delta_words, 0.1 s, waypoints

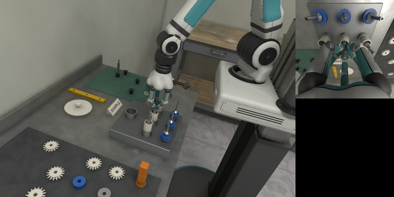R 105 488 717, 0 100 1, -96 1 -28, 8, tips 0 -13 145, 11 -4 146, 7 9 146, -7 9 146, -12 -4 146. Base. Camera 638, 8 54 84, 99 -15 0

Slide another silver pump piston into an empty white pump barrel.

R right 1 down 9 tipaway 0 close 8t500515491i477506484m489484487r511482486l523504485 B499499500
